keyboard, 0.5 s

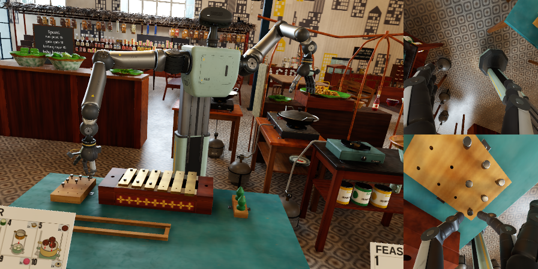R -487 643 1240, -6 100 6, -71 -9 70, 24, tips 0 -22 145, 23 103 129, 0 20 147, -23 100 131. L 590 212 1628, 0 100 0, -91 0 -42, 126, tips 0 76 145, 23 -74 147, 0 -74 147, -23 -74 147. Base. Camera 1517, 3 31 95, 100 -9 0

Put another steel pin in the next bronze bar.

R> a1 f13 x1
